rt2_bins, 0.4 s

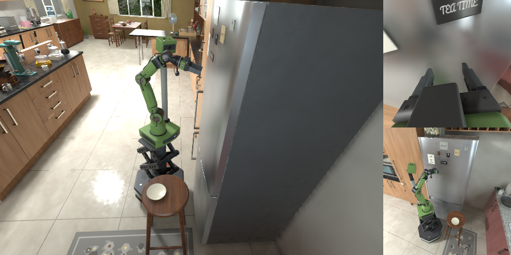R 319 122 1494, 82 50 -28, 52 -86 0, 71. Camera 1018 -785 1875, -51 63 -59, 75 66 6

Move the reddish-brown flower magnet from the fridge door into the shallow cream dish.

0 127 132 158 149 95 153 62
